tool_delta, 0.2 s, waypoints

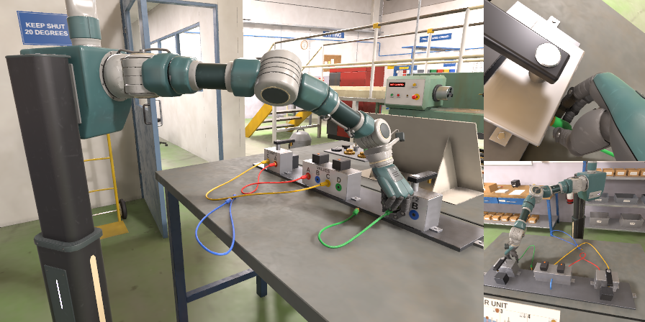R 405 365 798, -2 95 30, 50 27 -82, 8, tips 13 34 124, 24 56 124, 6 58 125, -10 43 56, -22 42 50. Base. Camera 415, -1 26 97, 100 2 0

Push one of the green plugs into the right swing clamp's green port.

R505498501500500500499t501499500i500502500m499501500r500500500l500500500 B500500500
